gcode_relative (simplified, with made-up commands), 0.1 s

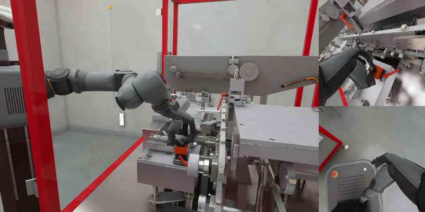R 128 -178 481, -32 65 -69, 65 -38 -65, 96, tips 17 -13 122, 29 106 124, 6 107 125, -18 107 121. L 594 515 1098, 0 1 -100, 21 -98 -1, 6, tips 14 -31 108, 25 -62 109, 6 -45 64, -14 -43 56. Camera 1084 181 1356, -86 45 -23, 46 89 1

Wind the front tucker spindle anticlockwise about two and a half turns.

T2 G91 G1 X-0.3 Y0.3 Z1.1 A-0.2 B-0.1 C0.6 S0.0
T2 M100 (thumb) -1.7 6.6 4.6
T2 M100 (index) -0.1 -5.4 4.6
